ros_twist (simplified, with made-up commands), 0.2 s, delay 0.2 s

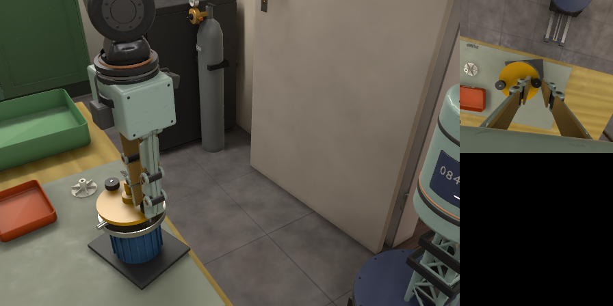R 856 -171 180, 0 0 -100, -10 99 0, 32. Camera 1039 391 671, -44 -70 -57, -84 54 0

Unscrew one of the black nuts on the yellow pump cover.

twist: {linear: {x: -0.001, y: -0.001, z: 0.002}, angular: {x: 0.00, y: 0.00, z: -1.53}}
gripper: {position: 0.032}
